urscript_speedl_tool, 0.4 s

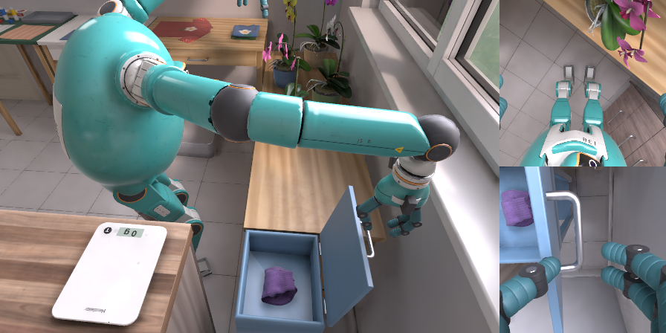R 269 519 364, -2 100 2, 100 2 -10, 34, tips 0 -27 145, 12 23 146, -12 23 146. L 7 285 1045, 0 100 0, 49 0 -87, 126, tips 0 75 145, 12 -74 147, -12 -74 147. Base. Camera 1505, -1 69 73, 100 1 0

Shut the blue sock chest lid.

speedl(in_tool([0.001, 0.039, 0.010, 0.00, 0.00, 0.00]), a=5) # right
rq_move(184) # right
set_thumb([0.000, -0.008, 0.006]) # right
set_index([0.000, 0.012, 0.004]) # right
set_middle([0.000, 0.012, 0.004]) # right
speedl(in_tool([0.000, 0.000, 0.000, 0.00, 0.00, 0.00]), a=5) # left
rq_move(0) # left
set_thumb([0.000, 0.000, 0.000]) # left
set_index([0.000, 0.000, 0.000]) # left
set_middle([0.000, 0.000, 0.000]) # left
set_base([0.000, 0.000, 0.000])
